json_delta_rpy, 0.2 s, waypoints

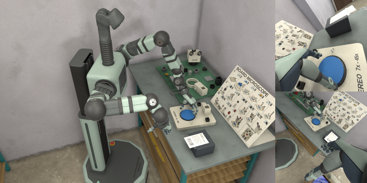R 378 -307 254, -48 5 -88, 71 60 -35, 81, tips 13 -10 103, 18 89 104, 3 90 105, -11 90 102. L 520 63 56, -4 -19 -98, -92 38 -3, 81, tips 12 11 103, 20 -86 105, 5 -90 105, -9 -34 57. Base. Camera 499 -1150 1209, -19 75 -64, 98 21 -4

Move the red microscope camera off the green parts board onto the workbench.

{"right": {"position": {"x": 0.0, "y": 0.1, "z": 0.0}, "thumb": {"thumb_x": 0.0, "thumb_y": 0.1, "thumb_z": 0.0}, "index": {"index_x": 0.0, "index_y": -0.1, "index_z": 0.0}, "middle": {"middle_x": 0.0, "middle_y": -0.1, "middle_z": 0.0}, "ring": {"ring_x": 0.0, "ring_y": -0.1, "ring_z": 0.0}}, "left": {"position": {"x": -1.5, "y": 7.9, "z": 6.8}, "rotation": {"roll": 0.1, "pitch": 0.1, "yaw": 1.8}, "grip": 0.98, "thumb": {"thumb_x": 0.0, "thumb_y": -5.0, "thumb_z": 1.0}, "index": {"index_x": 0.0, "index_y": 4.0, "index_z": 0.0}, "middle": {"middle_x": 0.0, "middle_y": 5.5, "middle_z": 0.0}, "ring": {"ring_x": -0.1, "ring_y": 0.3, "ring_z": -0.3}}, "base": {"forward": -0.1, "left": -0.1, "turn_left": 0.0}}
